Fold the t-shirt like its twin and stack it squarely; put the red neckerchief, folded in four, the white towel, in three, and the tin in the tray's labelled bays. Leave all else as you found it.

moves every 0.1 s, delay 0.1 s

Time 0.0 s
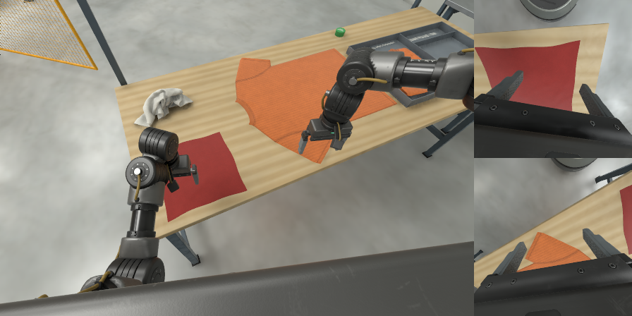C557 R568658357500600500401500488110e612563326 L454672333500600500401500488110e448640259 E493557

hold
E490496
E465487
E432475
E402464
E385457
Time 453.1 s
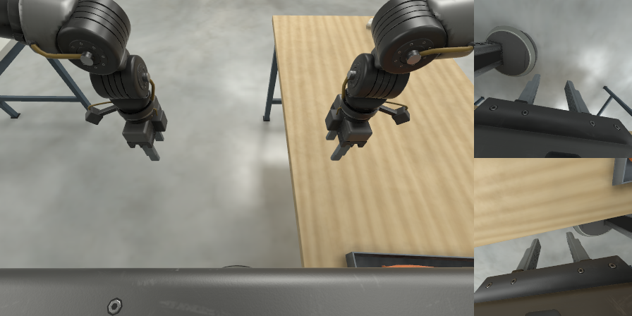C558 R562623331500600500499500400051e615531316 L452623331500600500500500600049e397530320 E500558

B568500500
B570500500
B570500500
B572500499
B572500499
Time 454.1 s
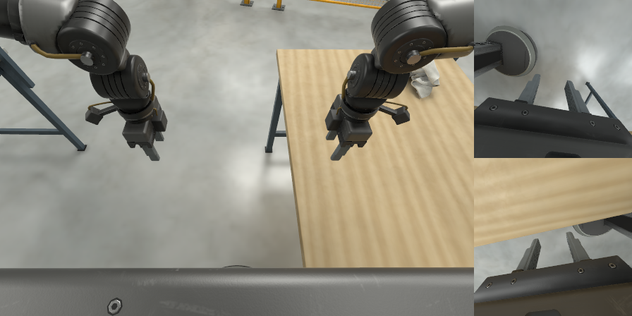C558 R562623331500600500499500400051e615531315 L452623330500600499500501600049e397530319 E500558

B574500500
B574500499
B571500499
B571500500
B570500500
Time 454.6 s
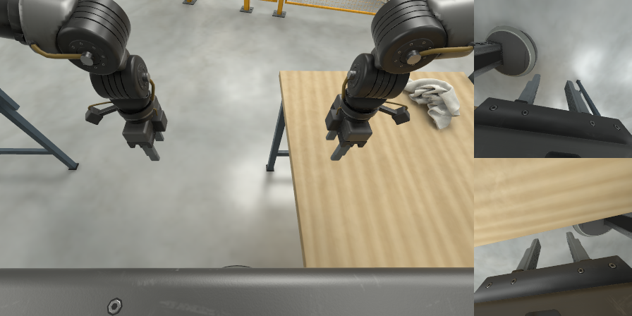C558 R562623331500600500499500400051e615531315 L452623330500600499500501600049e397530319 E500558

B569500500
B567500499
B565500499
B564500500
B560500500
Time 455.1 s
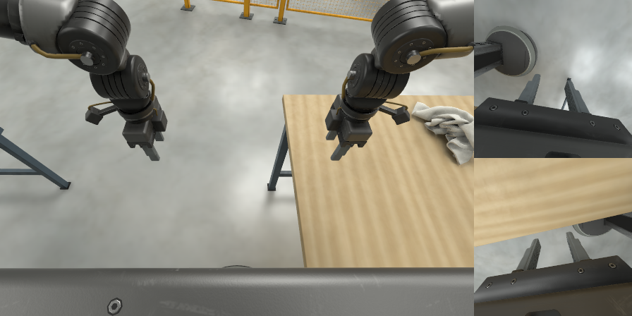C558 R562623331500600500499500400051e615531318 L452623330500600500500500600049e397530322 E500558

B558500500
B554500500
B552500500
B549500499
B546500499
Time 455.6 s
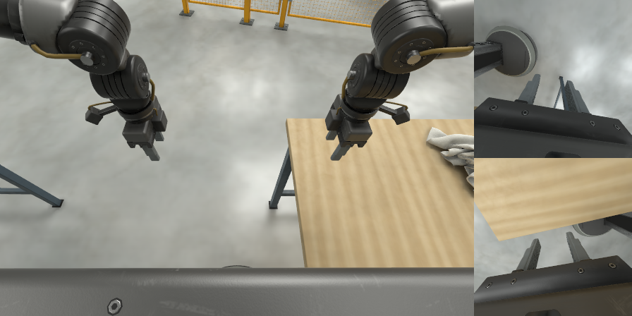C558 R562623331500600500499500400051e615531318 L452623330500600500500500600049e397530322 E500558

B543500500
B539500500
B536500500
B532500500
B528500500
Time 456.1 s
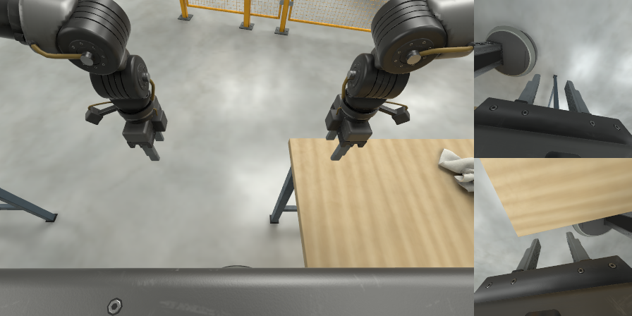C558 R562623331500600500499500400051e615531317 L452623330500600499500501600049e397530321 E500558

B525500500
B521500500
B517500500
B513500500
B509500500
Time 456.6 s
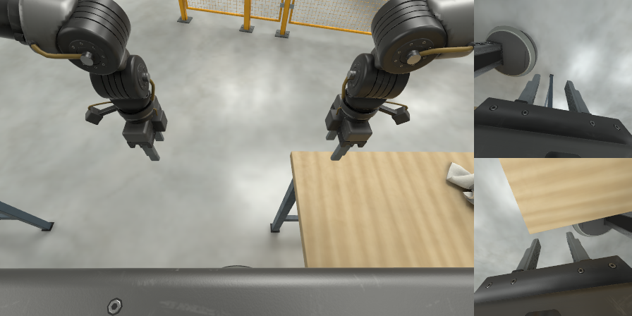C558 R562623331500600500499500400051e615531316 L452623330500600499500501600049e397530320 E500558

B505500500
B502500498
B501500494
B502500487
B504500479
